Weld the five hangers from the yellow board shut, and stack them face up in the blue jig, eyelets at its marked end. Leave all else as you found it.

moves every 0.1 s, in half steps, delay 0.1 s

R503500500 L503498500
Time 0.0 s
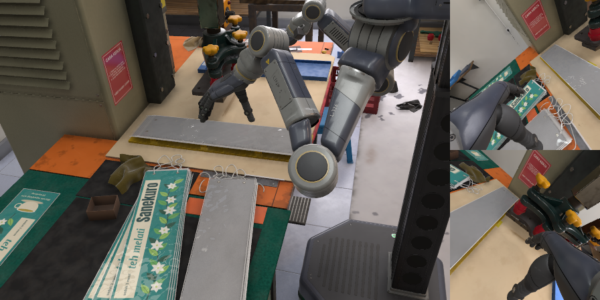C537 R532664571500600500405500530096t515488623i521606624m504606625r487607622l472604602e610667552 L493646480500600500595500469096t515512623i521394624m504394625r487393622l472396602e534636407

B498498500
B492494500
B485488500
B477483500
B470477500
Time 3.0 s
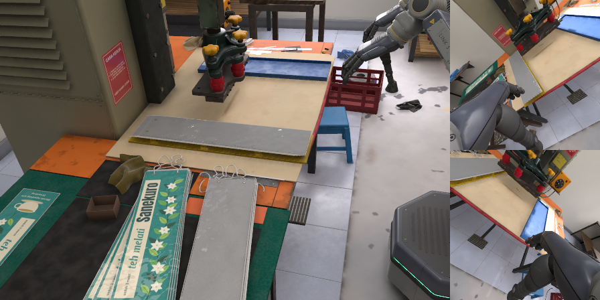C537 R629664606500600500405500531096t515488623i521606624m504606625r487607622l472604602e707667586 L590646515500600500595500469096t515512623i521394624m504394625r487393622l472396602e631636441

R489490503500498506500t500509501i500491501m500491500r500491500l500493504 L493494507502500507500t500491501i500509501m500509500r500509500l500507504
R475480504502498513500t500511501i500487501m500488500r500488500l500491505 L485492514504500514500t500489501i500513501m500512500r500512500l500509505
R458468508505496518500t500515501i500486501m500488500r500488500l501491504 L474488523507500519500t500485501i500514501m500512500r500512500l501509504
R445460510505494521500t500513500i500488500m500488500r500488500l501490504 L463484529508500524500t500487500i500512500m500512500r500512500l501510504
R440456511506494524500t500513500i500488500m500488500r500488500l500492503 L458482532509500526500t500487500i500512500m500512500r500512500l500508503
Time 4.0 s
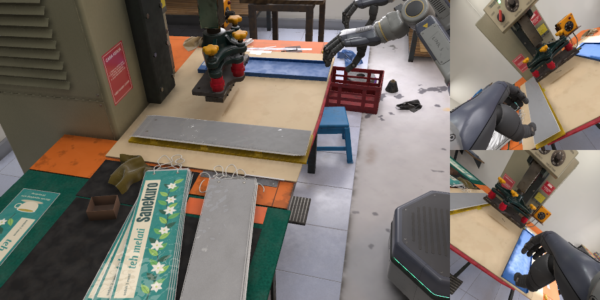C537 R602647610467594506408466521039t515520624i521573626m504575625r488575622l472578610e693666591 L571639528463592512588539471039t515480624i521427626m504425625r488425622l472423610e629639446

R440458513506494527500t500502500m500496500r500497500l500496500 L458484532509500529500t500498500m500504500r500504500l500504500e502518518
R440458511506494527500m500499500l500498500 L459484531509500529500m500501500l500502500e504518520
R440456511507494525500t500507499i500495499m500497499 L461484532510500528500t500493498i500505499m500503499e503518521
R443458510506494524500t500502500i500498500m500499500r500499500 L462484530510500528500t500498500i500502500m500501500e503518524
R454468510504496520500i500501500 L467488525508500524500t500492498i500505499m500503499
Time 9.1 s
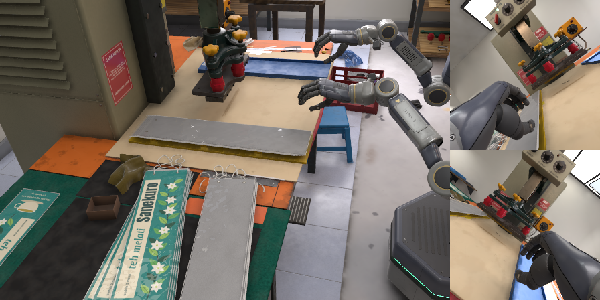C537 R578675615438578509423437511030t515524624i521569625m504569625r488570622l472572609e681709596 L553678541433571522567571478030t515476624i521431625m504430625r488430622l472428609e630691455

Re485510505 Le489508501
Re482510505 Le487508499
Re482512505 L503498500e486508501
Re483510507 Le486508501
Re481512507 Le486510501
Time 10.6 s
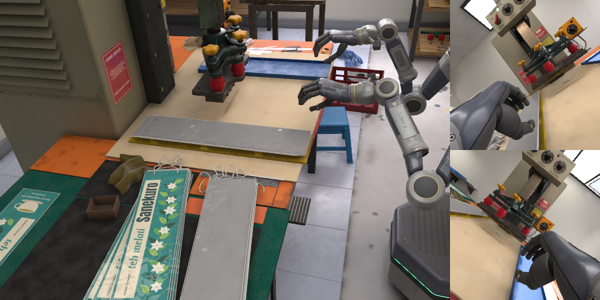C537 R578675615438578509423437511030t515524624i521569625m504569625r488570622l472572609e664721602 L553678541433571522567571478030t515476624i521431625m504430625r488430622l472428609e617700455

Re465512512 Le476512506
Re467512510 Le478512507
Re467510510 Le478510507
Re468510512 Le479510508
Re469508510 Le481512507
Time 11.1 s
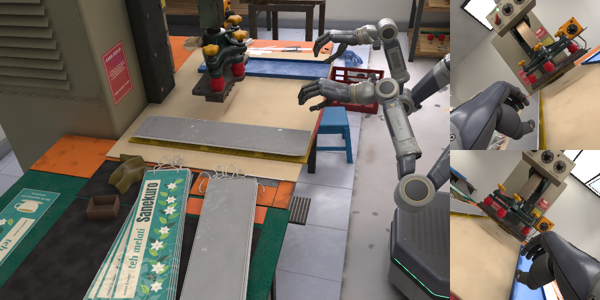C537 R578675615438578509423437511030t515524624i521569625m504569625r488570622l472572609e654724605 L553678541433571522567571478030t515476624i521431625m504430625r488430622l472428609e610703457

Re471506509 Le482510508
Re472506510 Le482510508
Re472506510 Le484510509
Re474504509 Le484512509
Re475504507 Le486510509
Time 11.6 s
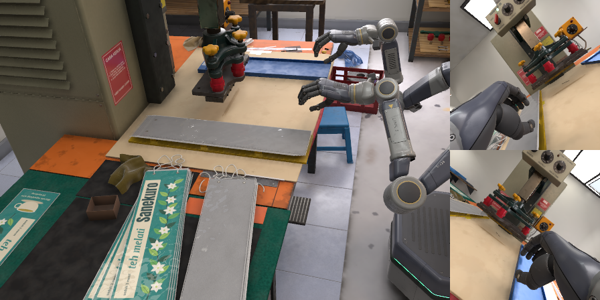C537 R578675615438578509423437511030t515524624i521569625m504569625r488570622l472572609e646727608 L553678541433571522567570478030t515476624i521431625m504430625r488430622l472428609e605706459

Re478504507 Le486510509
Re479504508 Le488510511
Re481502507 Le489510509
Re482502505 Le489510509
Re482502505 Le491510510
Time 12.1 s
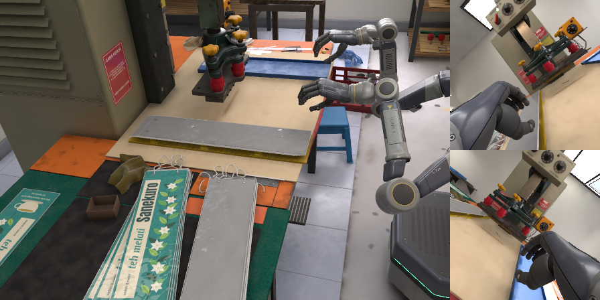C537 R578675615438578509423437511030t515524624i521569625m504569625r488570622l472572609e640727610 L553678541433571522567570478030t515476624i521431625m504430625r488430622l472428609e602709461

Re485502505 Le491510510
Re486502504 Le492510509
Re488502505 Le494510510
Re489502503 Le494510510
Re489502503 Le495510509
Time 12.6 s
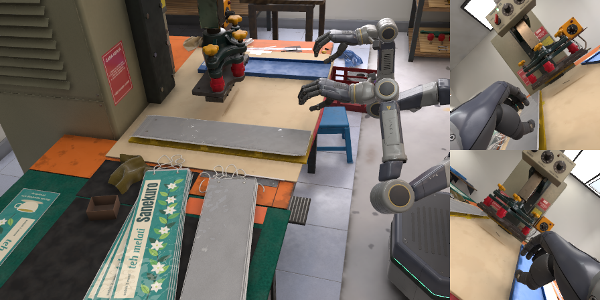C537 R578675615438578509423437511030t515524624i521569625m504569625r488570622l472572609e635728612 L553678541433571522568570478030t515476624i521431625m504430625r488430622l472428609e599711464

Re490502502 Le496512510
Re492502503 Le496512510
Re493502502 Le496510510
R503500500e494502500 Le498510511
Re496502502 Le499512510
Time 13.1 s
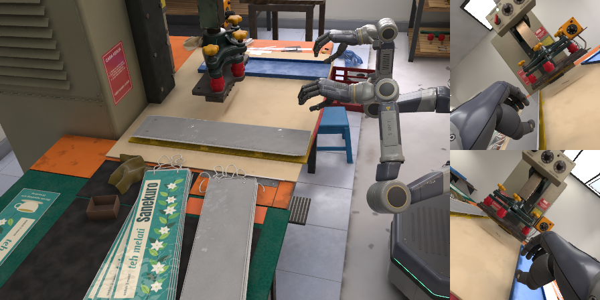C537 R578675615438578509423437511030t515524624i521569625m504569625r488570622l472572609e633728612 L553678541433571522567570478030t515476624i521431625m504430625r488430622l472428609e598714466

Re496502502 Le499512510
Re497502500 Le500510508
Re499502499 Le500510508
Re500502500 Le500510508
Re500502500 Le500510508
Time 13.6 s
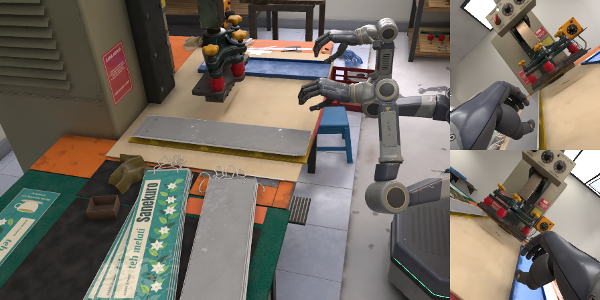C537 R578675615438578509423437511030t515524624i521569625m504569625r488570622l472572609e632728612 L553678541433571522567570478030t515476624i521431625m504430625r488430622l472428609e598716469

Re500504500 Le500508506
Re500504500 Le500508506
Re500504500 Le500508506
Re501504501 Le500508506
Re503504500 Le502506504
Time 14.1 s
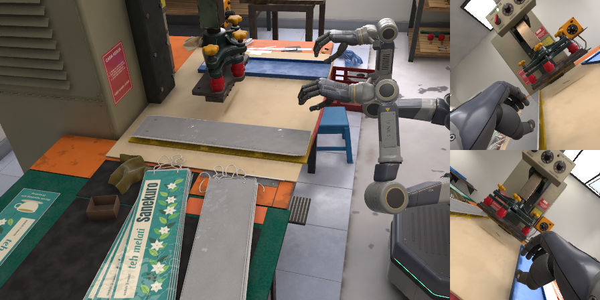C537 R578675615438578509423437511030t515524624i521569625m504569625r488570622l472572609e632728612 L553678541433571522567571478030t515476624i521431625m504430625r488430622l472428609e599718471

R503500500
Re501502499 Le502506504
L503500500
hold
hold
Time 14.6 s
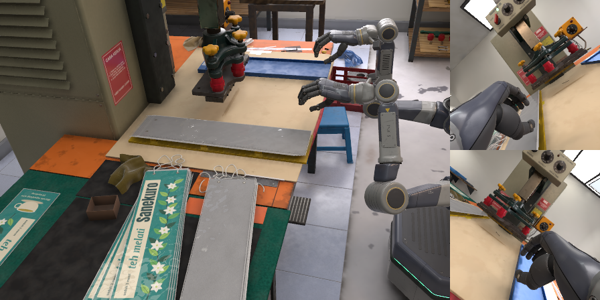C537 R578675615438578509423437511030t515524624i521569625m504569625r488570622l472572609e632728612 L553678541433571522567570478030t515476624i521431625m504430625r488430622l472428609e599719472

hold
hold
L490518502500494503500
L476540503502488507500
L461564505502480510500
L455574503502476513500
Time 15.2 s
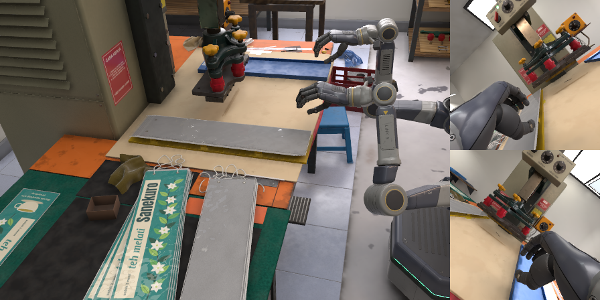C537 R578675615438578509423437511030t515524624i521569625m504569625r488570622l472572609e632728612 L551682541430569519567572482030t515476624i521431625m504430625r488430622l472428609e598722471

L463554491502482510500
L476526476
L485508465499496501500e507510471
L489502464500498500500
L489498464
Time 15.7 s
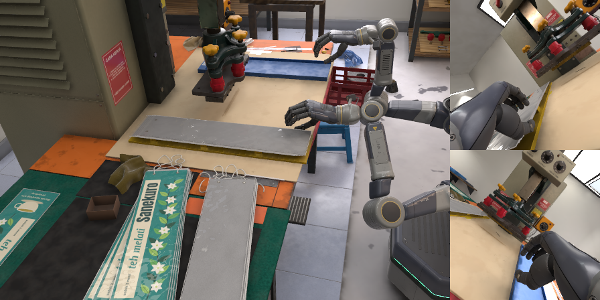C537 R578675615438578509423437511030t515524624i521569625m504569625r488570622l472572609e632728612 L542694538424564511564577491030t515476624i521431625m504430625r488430622l472428609e598731468

R500500500 L489500464t499500500
L493500472
L499498480500502500500t499495500i500503500m500504500r500504500l500504500
L517488493500514500500i500504500r500505500l500505500
L534478498500526500500t499495500i500504500m500504500r500505500l500505500
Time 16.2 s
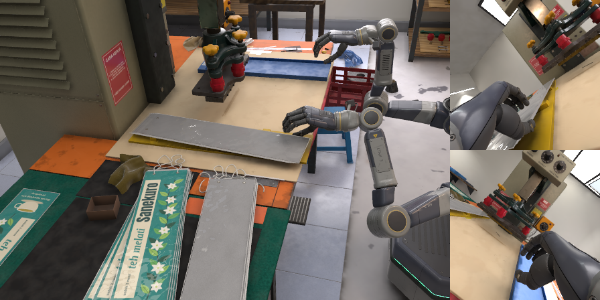C537 R578675615438578509423437511030t515524624i521569625m504569625r488570622l472572609e632728612 L539694529424564511564577491029t516475625i521431625m504431625r488431622l472429609e600734462

L542470473499526501500t500497500i500504500m500504500r500503500l500504500e518504459
L538470443499520501500t500496499i500501500m500501500l500502500
L524482428501514501500t500499500i500502500m500502500
L507498426501510501500t500495499i500502500
L497506425500508500500t500501500i500501500
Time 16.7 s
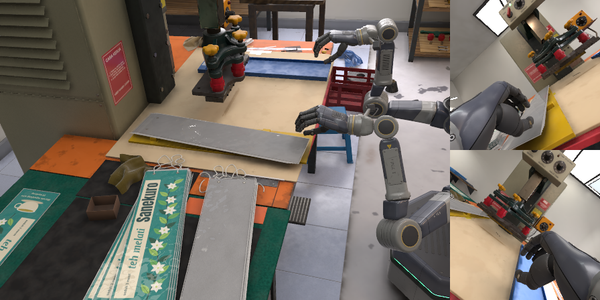C537 R578675615438578509423437511030t515524624i521569625m504569625r488570622l472572609e632728612 L548688519427564526560577479018t515469624i521436625m504436625r488436622l472435609e605737451

L496508427500508500500t500495499i500502500m500501500
L494510425501506501500t500502500i500500501e529536464
L494510428501506501500i500500501e529532467
L495506442500506500500t500503501i500499500
L498504460500504500500
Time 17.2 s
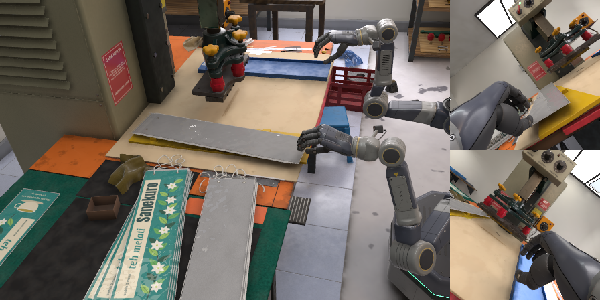C537 R577676615438578509423437511030t515524624i521569625m504569625r488570622l472572609e632728612 L546691498429563531558578475015t515468624i521437626m504437625r488436622l472435609e612747441

L499502480
hold
L503498500
hold
L501500501500500503500
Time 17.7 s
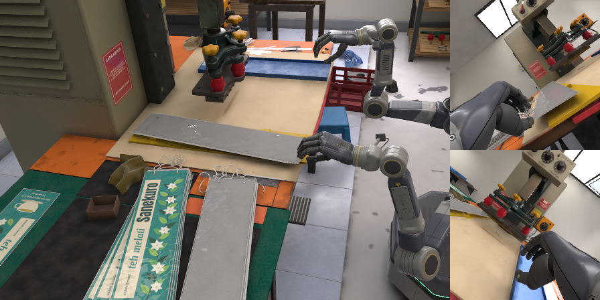C537 R577675615438578509423437511030t515524624i521569625m504569625r488570622l472572609e632728612 L545691492429563533557578474017t515469625i521437625m504437625r488436622l472435609e614749439

L502508504502500507500
L502518504505498510500
L499526507505498512500
L495528509505498515500
L492520509505500512500
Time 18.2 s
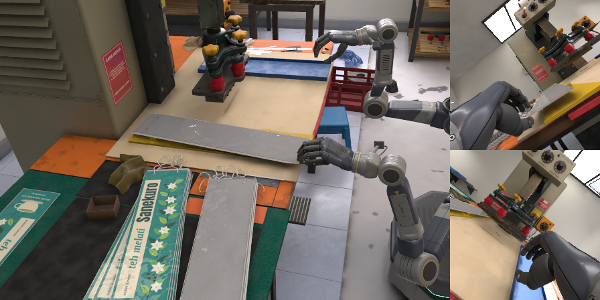C537 R577675615438578509423437511030t515524624i521569625m504569625r488570622l472572609e632728612 L545696494424556534551583477017t515469625i521437625m504437625r488436622l472435609e615757441

L489506509
L488500508
L489498506
L493498505501500501500
L497498503t500495500i500504500m500504500r500504500l500505500
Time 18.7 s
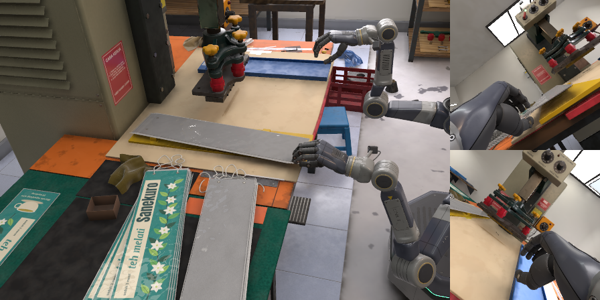C537 R577675615438578509423437511030t515524624i521569625m504569625r488570622l472572609e632728612 L541698495422552535547585479017t515469625i521437625m504437625r488436622l472435609e615763443

L499498501500500503500t500494500i500505500r500505500
Li500505500m500505500r500505500l500505500
L503498500500500503500t500495500i500506500m500505500r500505500l500506500
L503498500502500504500t500495500i500506500m500505500r500505500l500505500
L503498500t500495500i500506500m500505500r500505500l501506500
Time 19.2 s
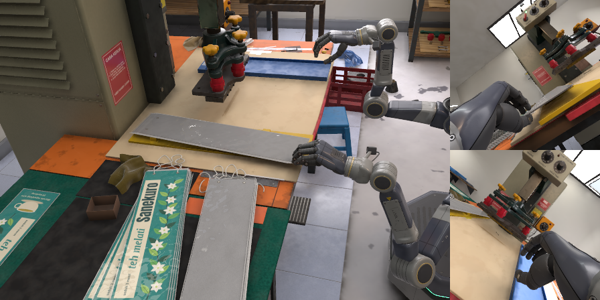C537 R577675615438578509423437511030t515524624i521569625m504569625r488570622l472572609e632728612 L541698496421550535545587479005t515463625i521443626m504444625r488443622l472442609e615764444

L506498500500500503500t500500499i500505499m500505500r500505500
L519496493502500504500t500494498i500503499m500500499r500506500l500505500
L536496487503498505500t501487495i500505497m500501498e518518489
L553498477506498514500t502480493i499506497m500501498e532538488
L564502474511500523500t502481493i499508496m500503498e544564499
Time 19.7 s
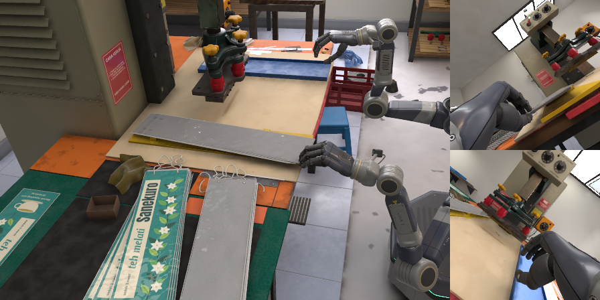C537 R577675615438578509423437511030t515524624i521569625m504569625r488570622l472572609e632728612 L546697493418545535541589482000t515461624i521446625m504446625r487451622l472449609e618766443

L560506475512502529500t502484494i499509496m500504498
L553508480512502532500i499510496
L549510482513500530500
L546508482513500530500t501490497i499508498m500503499
L537506485510500525500t500497499i500503499m500501500
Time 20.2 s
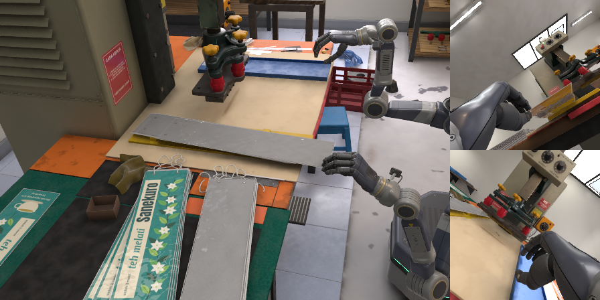C537 R577675615438578509423437511030t515524624i521569625m504569625r488570622l472572609e632728612 L561698487409516539514599493000t515458624i520446625m504446624r488451622l472449609e631787447

L526504489508500518500t500501500i501499500m500499500r500499500l500499500
L514502496t500502500i501498500m500498500r500497500l500497500
L504500501500500500500t500503500i500496500m500496500r500496500l500496500
L502498504498500496500t500504500i500496500m500496500r500495500l500495500
L500496508498502496500m500498500r500497500l500497500
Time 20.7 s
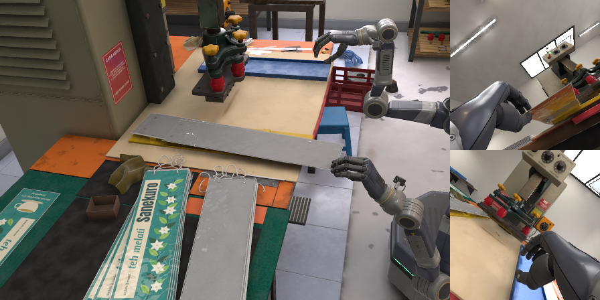C537 R577675615438578509423437511030t515524624i521569625m504569625r488570622l472572609e632728612 L565699485408505540504600498003t515461624i521443626m504443625r488448622l472446609e638795452

L494498516t500504500i500498500m500499500r500492500l500494500
L487498526499500501500m500499500r500493500l500494500
L480498541497500506500i500499500l500494500
L472498553497500506500t500502501
L468500557499500507500
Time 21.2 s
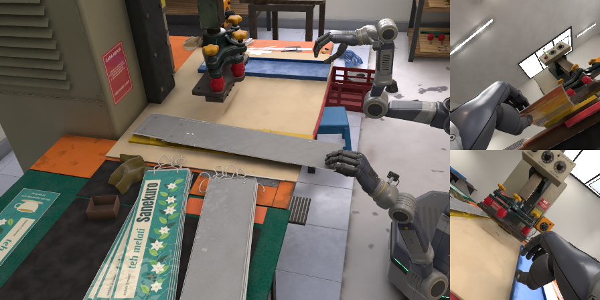C537 R578675615438578509423437511030t515524624i521569625m504569625r488570622l472572609e632728612 L562698491409505540503600497010t515465624i521440626m504440625r488440622l472439609e635794454

L472498555498500509500t500496500i500505500m500503500r500505500l501505500
L477500544497500506500t501494500m500504501
L485498532499500504500t500494500i500506500r500505500l500506500
L492498517499500504500t500495500i500506500m500505500r500506500l500506500
L499498504497500506500t500495500m500506500r500505500
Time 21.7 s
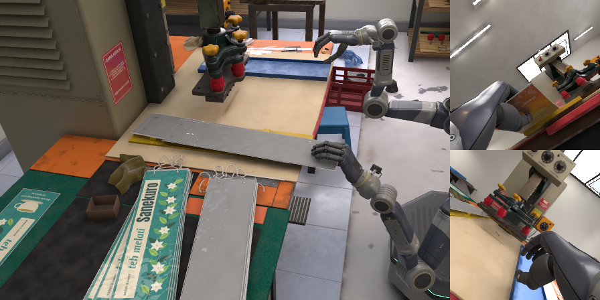C537 R577675615438578509423437511030t515524624i521569625m504569625r488570622l472572609e632728612 L555698505409500540498600495002t515461625i521445626m504444626r488444622l472443609e628794462

L501498499497500506500t501496498i500503498m500501499r500506500l500505500
L501496499499500504500t501490496i499505497m501501499
L503496500497500503500t502484493i499507496m501502498
L504496501497500506500t502484493r501503498
L508482500499500510500t501485494i499509496r501504498
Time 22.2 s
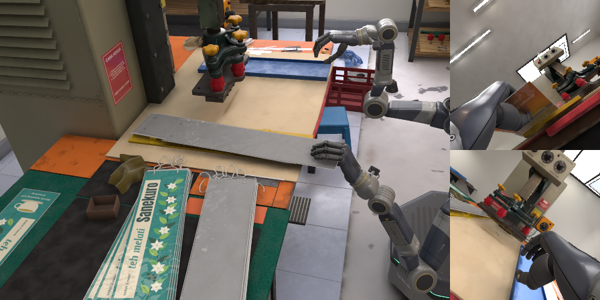C537 R578675615438578509423437511030t515524624i521569625m504569625r488570622l472572609e632728612 L554698505409497540494600493000t515459624i521447625m504447625r487449622l472449609e629793460

L518464498502500513500i499510496
L538444494502500513500t501486495r500502499
L553434488501500511500
L549444487r500502499
L539462489499500501500
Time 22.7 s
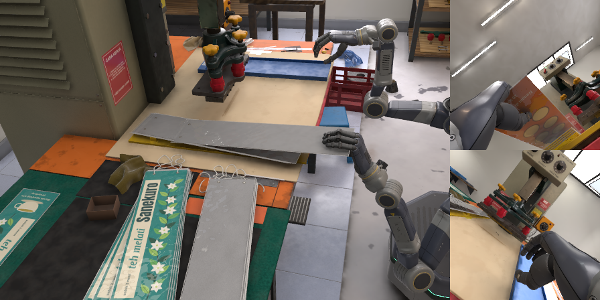C537 R578675615438578509423437511030t515524624i521569625m504569625r488570622l472572609e632728612 L562687503409488540484598493000t515458624i520446625m504448625r487450622l472449609e625790458

L522480493
hold
L501498501
hold
L506498503500498503500
